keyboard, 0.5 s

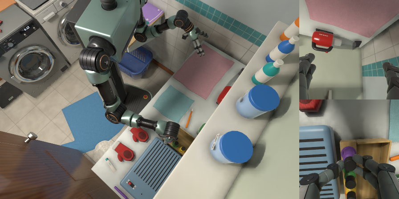R 125 1077 168, 6 100 -1, 63 -3 78, 13, tips 0 -16 145, 12 14 146, -12 15 146. L 346 886 726, 72 64 -25, 33 0 95, 126, tips 0 75 145, 12 -74 147, -12 -74 147. Base. Camera 2033, 0 93 37, 100 0 0

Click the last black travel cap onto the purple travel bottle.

R> f3 z7 thumb 0 -22 8 index 0 20 7 middle 0 16 5
